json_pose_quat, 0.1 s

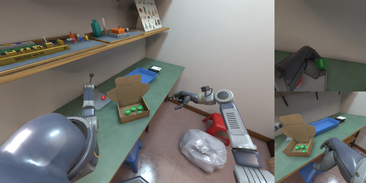R 566 55 189, -45 55 -70, 78 63 0, 41, tips 15 8 124, 15 85 126, 7 43 75, -10 40 66, -21 39 60. L 493 787 69, 67 22 -71, 31 -95 0, 25, tips 15 -19 124, 14 -74 125, 6 -44 64, -10 -41 57, -22 -41 52. Base. Head 31 40. Camera 107 46 627, 65 40 -65, 52 -85 0
{"right": {"position": [0.566, 0.055, 0.189], "rotation": [0.348, -0.398, -0.833, -0.166], "gripper": 0.041, "thumb": [0.015, 0.008, 0.124], "index": [0.015, 0.085, 0.126], "middle": [0.007, 0.043, 0.075], "ring": [-0.010, 0.040, 0.066], "little": [-0.021, 0.039, 0.060]}, "left": {"position": [0.493, 0.787, 0.069], "rotation": [0.062, -0.912, -0.145, -0.377], "gripper": 0.025, "thumb": [0.015, -0.019, 0.124], "index": [0.014, -0.074, 0.125], "middle": [0.006, -0.044, 0.064], "ring": [-0.010, -0.041, 0.057], "little": [-0.022, -0.041, 0.052]}, "base": [0.000, 0.000, 0.000], "head": [0.548, 0.706]}

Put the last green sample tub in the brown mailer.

{"right": {"position": [0.566, 0.055, 0.190], "rotation": [0.347, -0.397, -0.833, -0.167], "middle": [0.007, 0.043, 0.074]}, "left": {"position": [0.481, 0.764, 0.088], "rotation": [0.051, -0.921, -0.103, -0.373], "gripper": 0.010, "thumb": [0.016, -0.034, 0.121], "index": [0.016, -0.059, 0.122], "middle": [0.006, -0.045, 0.062], "ring": [-0.010, -0.042, 0.056], "little": [-0.022, -0.042, 0.051]}}
